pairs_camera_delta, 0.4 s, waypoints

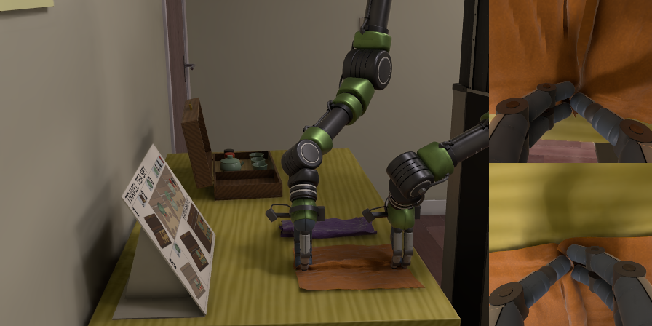R 135 226 1384, 3 96 27, 3 -27 96, 0, tips 0 -8 146, 12 5 147, -12 7 147. L 349 221 1378, 3 96 27, 2 -27 96, 0, tips 0 9 146, 12 -5 147, -12 -5 147. Base. Camera 619, -3 -96 -27

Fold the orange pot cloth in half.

R: position x=-1 y=-18 z=-4 rotation rx=+0.2 ry=+0.0 rz=+0.0 thumb thumb_x=+0 thumb_y=+17 thumb_z=-8 index index_x=+0 index_y=-12 index_z=-6 middle middle_x=+0 middle_y=-14 middle_z=-6 | L: position x=-1 y=-18 z=-5 rotation rx=+0.0 ry=+0.1 rz=-0.1 thumb thumb_x=+0 thumb_y=-17 thumb_z=-8 index index_x=+0 index_y=+12 index_z=-6 middle middle_x=+0 middle_y=+13 middle_z=-6 | base forward=+0 left=+0 turn_left=+0.0
